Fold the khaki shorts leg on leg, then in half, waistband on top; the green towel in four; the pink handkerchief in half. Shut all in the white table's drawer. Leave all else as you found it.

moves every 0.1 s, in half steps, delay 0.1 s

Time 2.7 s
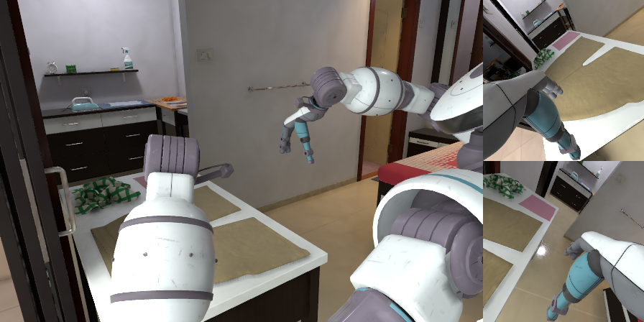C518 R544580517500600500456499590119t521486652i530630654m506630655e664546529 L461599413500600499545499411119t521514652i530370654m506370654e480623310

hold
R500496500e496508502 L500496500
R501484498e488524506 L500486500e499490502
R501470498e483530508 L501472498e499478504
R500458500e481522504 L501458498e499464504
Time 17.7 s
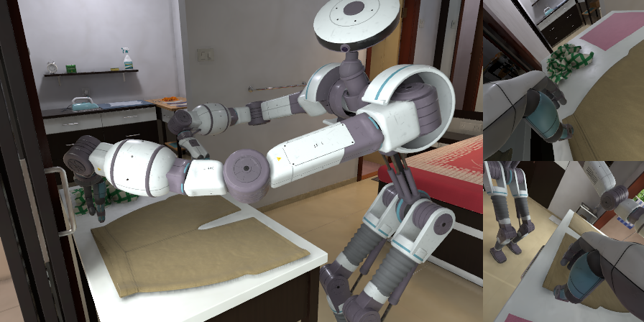C518 R456622577503600495554494416050t521523653i530593654m506593655e520573671 L383622496501600499554498416050t522477653i530407655m506407655e502576452

R500530500502500501500 L498530499
R500518500 L500516500
L500506500
hold
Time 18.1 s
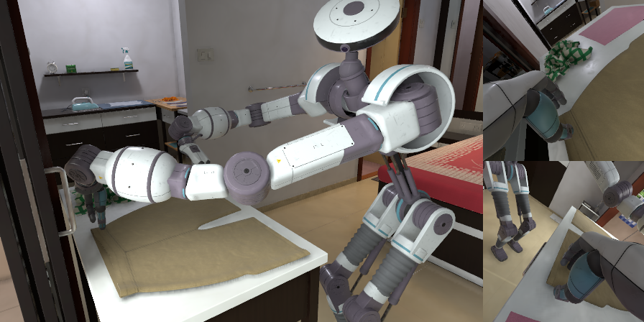C518 R456627577503600496554495416050t521523653i530593654m506593655e520575671 L383627496501600499554498416050t522477653i530407655m506407655e502578453

hold
L500500500
L500502500
R500504500 L500504500
R500506500 L500506500
R500506500 L500506500
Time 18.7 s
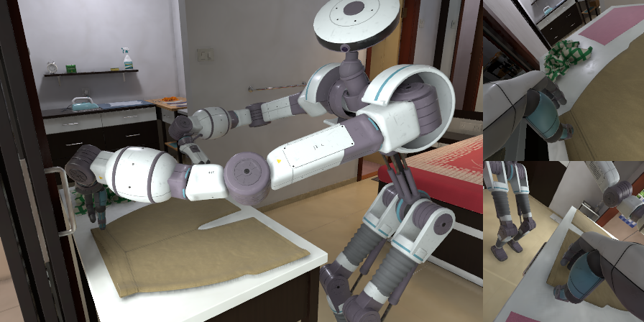C518 R456627577503600496554495416050t521523653i530593654m506593655e520575671 L383627496501600499554498416050t522477653i530407655m506407655e502578453

R500504500 L500506500
R500506500 L500506500
R500506500 L500508500
R500506500 L500508500
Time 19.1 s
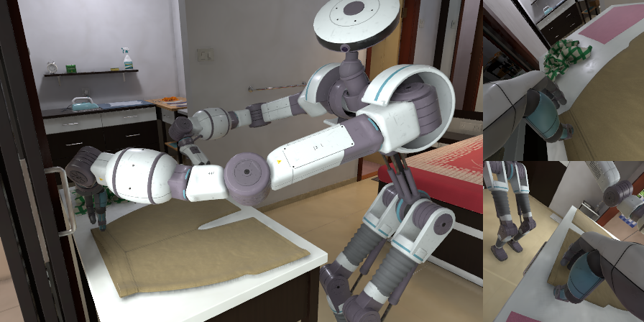C518 R456628577503600496554495416050t521523653i530593654m506593655e520575670 L383628496501600499554498416050t522477653i530407655m506407655e502578453

R500504500 L500506500
R501506498 L500506500
R500506500 L500506500
R500506500 L500508500
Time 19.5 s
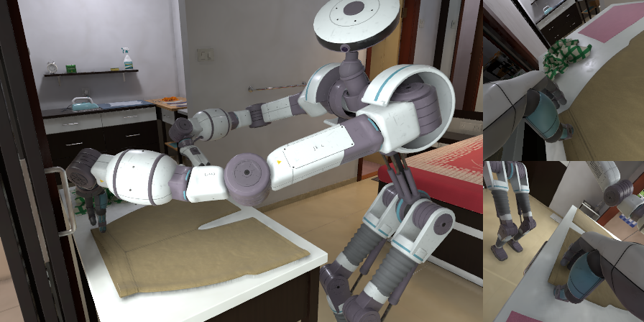C518 R456629577503600496554495416050t521523653i530593654m506593655e521576670 L383629496501600499554499416050t522477653i530407655m506407655e503579453

R500506500
L500504500
hold
hold
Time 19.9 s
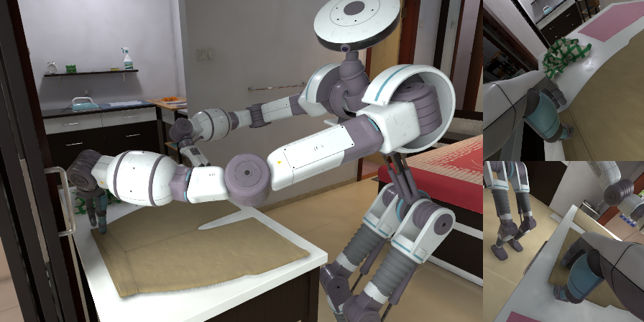C518 R456629577502600496554495416050t521523653i530593654m506593655e520576670 L383630496501600499554499416050t522477653i530407655m506407655e503579454

R500506500500500500500t501500500 L500502500
R500506500502500501500 L500504500
R500506500503500502500 L498508499
R500506500506500502500 L498508499
L499508502
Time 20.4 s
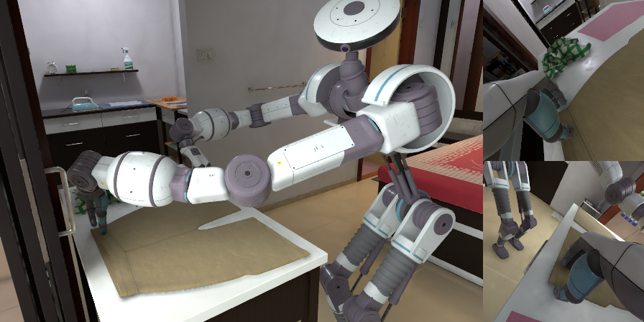C518 R456630577501600498554498416050t521523653i530593654m506593655e520575670 L383631496501600499554498416050t522477653i530407655m506407655e503579454

R500504500 L499506502
Rm499500500 L500508500
R499506502 L500510500
hold
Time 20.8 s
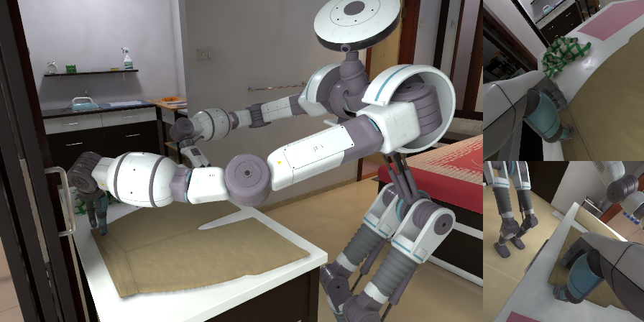C518 R456630577501600499554499416050t522523653i530593654m506593654e520576670 L383632496501600499554498416050t521477653i530407655m506407655e503579454

R500506500 L498508499t500500501
Lt500499501i500502500m500501500
R500508500t500506500i500496500m500498500 L499508497t501495499i500504499m500502499
R499508497t501515498i500491499m501496499 L501508496t500498500i500502500m500502500
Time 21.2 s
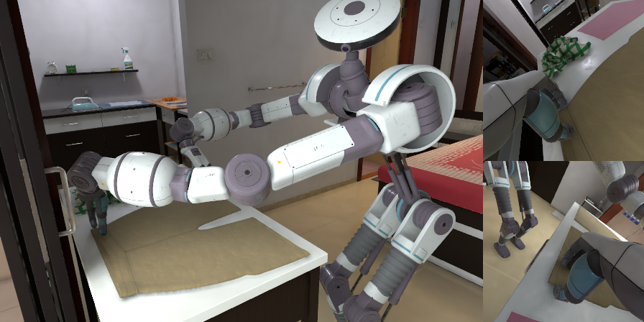C518 R456630577501600499554499416050t521523653i529593654m505593654e520576670 L383632496501600498554498416050t521477653i530407655m506407655e503579454

R501508496t502527494i500484497m501492498 L501508496t500498500i500502500
R501506496500500500500t502527493i500484496m501490498 L501508496t501490499i500506499m500503499
R501504498t502526492i500482495m500488498 Lt500500501i500501500m500501500
R501504498i500486497m500490499 L502508497t500497500i500503500m500504500
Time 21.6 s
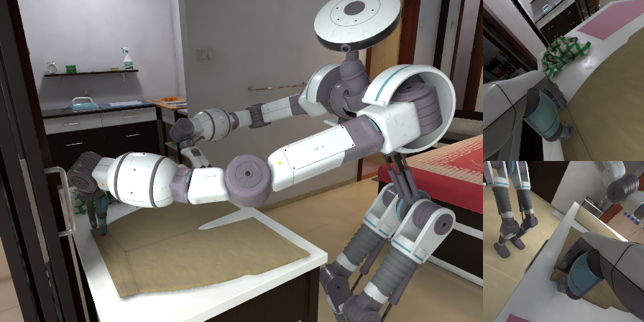C518 R457630576501600499554499416017t523545649i529580652m506586652e520576670 L383632495501600498554498416044t522474653i530411654m506409654e503580453

R501504498t501507499i500491499 L501508498t499497501i500502501m500504501
R499504497t500504500m500496500 L501508496t500496500i500504500m500505500
R502506497t500501501i500496500m500497501 L501508496t500496500i500504500m500505500
Rt499498502i500498500 L501510496t500494500i500505500m500505500
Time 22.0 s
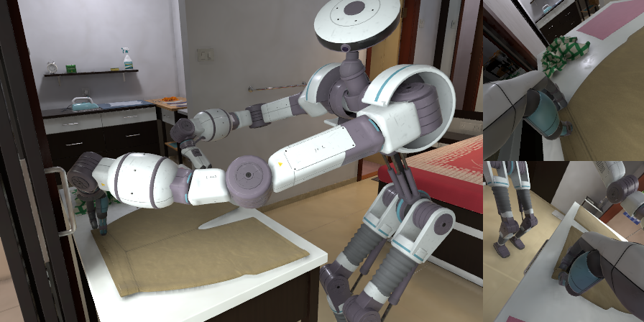C518 R457630575500600499554499416001t523553648i529573652m506576651e520576670 L384632495501600498554498416036t521471654i530415655m506414655e503580453

R502508497t499496503i500500501m500500502 L501508496t501488497i500508498m500504498
R501508496t499496502i500501501 L501508496t502474493i500516495m500508497
R501506496t499493502i500504502m500503502 L501508496t504465487i500522492m500511495
R501506496t499492503i500508503 L501506496t503472489i500517494m500509497
